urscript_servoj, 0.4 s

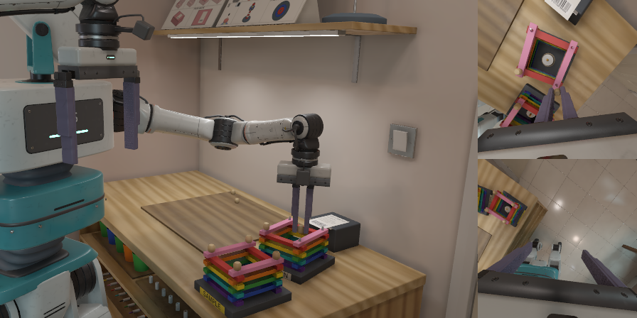R joints 137 31 -100 101 -47 98 -110, 356 -110 405, 0 0 -100, 0 -100 0, 128. L joints 68 50 -56 77 -108 103 129, 535 379 143, 0 -1 -100, 95 30 0, 17. Torso joints 385. Base. Camera 925 -667 572, -47 85 -23, 87 49 3
servoj([2.3972, 0.5346, -1.7371, 1.7620, -0.8273, 1.7031, -1.9238]) # right
rq_move(0) # right
servoj([1.1894, 0.8671, -0.9756, 1.3386, -1.8798, 1.7895, 2.2437]) # left
rq_move(221) # left
set_torso([0.385])
set_base([0.000, 0.000, 0.0000])

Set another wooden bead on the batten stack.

servoj([1.1593, 0.8790, -0.9833, 1.3311, -1.8873, 1.7593, 2.2262]) # left
rq_move(255) # left
